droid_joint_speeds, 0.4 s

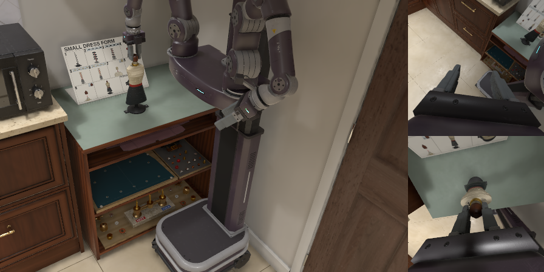R joints 74 14 31 116 -1 19 -165, 139 -475 1095, -1 1 -100, -100 -1 1, 29. L joints 70 -3 37 112 -141 -70 -151, 252 331 1234, 42 -58 -70, -82 -58 -1, 69. Torso joints 898. Base. Camera 941 1085 1884, -52 -63 -58, -80 59 7

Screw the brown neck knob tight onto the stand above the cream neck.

[0.01, 0.00, 0.01, -0.02, 0.05, 0.00, 1.73, 1.00, 0.00, 0.00, 0.00, 0.00, 0.00, 0.00, 0.00, 0.26, 0.000, 0.000, 0.000, 0.000]
